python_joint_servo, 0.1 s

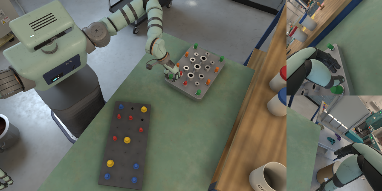R joints 156 95 -93 103 -123 117 -169, 508 -324 335, 0 0 -100, 98 -21 0, 81, tips 13 -10 103, 18 89 104, 3 90 105. L joints 91 107 -65 128 96 -89 105, 512 374 92, 0 0 -100, -88 -47 0, 15, tips 13 -25 104, 20 -53 105, 6 -53 105. Torso joints 101. Base. Camera 845 -125 908, -37 35 -86, 68 74 1
right.servo_j([2.714, 1.654, -1.629, 1.800, -2.148, 2.034, -2.953])
right.gripper.move(0.081)
right.move_thumb(0.013, -0.010, 0.103)
right.move_index(0.018, 0.089, 0.104)
right.move_middle(0.003, 0.090, 0.105)
left.servo_j([1.582, 1.865, -1.130, 2.234, 1.671, -1.555, 1.836])
left.gripper.move(0.015)
left.move_thumb(0.013, -0.025, 0.104)
left.move_index(0.020, -0.053, 0.105)
left.move_middle(0.006, -0.053, 0.105)
torso.move(0.101)
base.move(0.000, 0.000, 0.000)

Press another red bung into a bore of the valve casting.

right.servo_j([2.708, 1.656, -1.629, 1.803, -2.145, 2.027, -2.948])
left.servo_j([1.678, 1.761, -1.183, 2.290, 1.680, -1.609, 1.889])
left.gripper.move(0.016)
torso.move(0.102)
